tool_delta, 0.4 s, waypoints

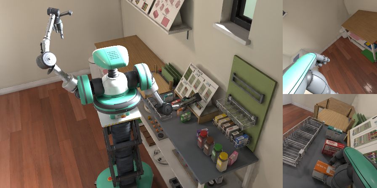R 297 1474 1743, -29 95 -9, -30 0 95, 11, tips 15 28 124, 16 64 126, 7 44 71, -10 40 63, -21 39 56. L -600 750 1750, 0 100 0, 32 0 -95, 96, tips 15 12 123, 21 -106 124, 4 -106 125, -13 -107 122, -28 -104 102. Base. Camera 1543, -2 60 80, 100 4 0

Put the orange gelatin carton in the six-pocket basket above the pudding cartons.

R508499472500500501489t502517495i503483495m500500496r500500496l500500497 L500500500 B500500500
